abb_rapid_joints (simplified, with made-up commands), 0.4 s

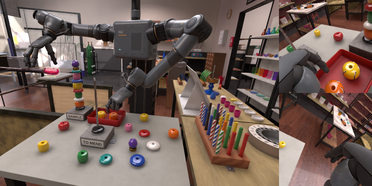R joints 49 87 -43 111 -109 63 -138, 552 -249 308, 0 0 -100, 100 0 0, 96, tips 17 -13 122, 29 106 123, 6 107 125, -18 107 121. L joints 73 63 -125 124 -11 -37 137, 409 65 72, -12 -32 -94, -98 18 6, 36, tips 17 -10 123, 27 -81 125, 6 -44 66, -13 -42 58. Torso joints 790. Camera 1005 491 401, -86 -40 -31, -43 90 3
T_ROB_R: MoveAbsJ [49.3,87.1,-42.6,111.3,-108.8,63.2,-138.1], v10, fine, tool0;
T_ROB_R: g_MoveTo 96.0;
T_ROB_R: Set_thumb [16.8,-12.7,121.9];
T_ROB_R: Set_index [29.1,106.0,123.5];
T_ROB_R: Set_middle [5.6,107.0,124.6];
T_ROB_R: Set_ring [-18.0,106.8,121.1];
T_ROB_L: MoveAbsJ [73.4,63.1,-125.2,124.0,-11.4,-37.1,137.4], v10, fine, tool0;
T_ROB_L: g_MoveTo 35.9;
T_ROB_L: Set_thumb [16.6,-10.1,123.4];
T_ROB_L: Set_index [26.7,-81.0,124.9];
T_ROB_L: Set_middle [5.6,-44.0,66.4];
T_ROB_L: Set_ring [-13.4,-41.6,58.4];
Set_torso [790.3];

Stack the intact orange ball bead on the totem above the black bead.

T_ROB_R: MoveAbsJ [49.4,87.1,-42.7,111.2,-108.8,63.3,-138.2], v10, fine, tool0;
T_ROB_L: MoveAbsJ [72.9,78.3,-121.7,117.4,-21.0,-2.7,125.6], v200, fine, tool0;
T_ROB_L: g_MoveTo 36.5;
T_ROB_L: Set_thumb [16.6,-9.8,123.4];
T_ROB_L: Set_index [26.3,-82.2,124.8];
T_ROB_L: Set_middle [5.6,-43.5,74.3];
T_ROB_L: Set_ring [-13.3,-40.0,66.9];
